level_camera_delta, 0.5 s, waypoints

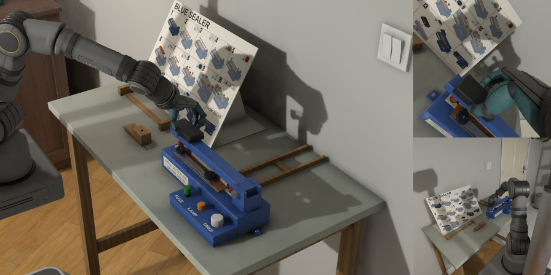R -53 894 1443, 5 100 2, 83 -5 55, 38, tips 12 14 104, 18 64 105, 3 65 104. Base. Camera 1018, 0 54 84, 100 0 0

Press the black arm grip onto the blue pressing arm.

R503500497500500499485t504528492i499482496m500489497 B500500500
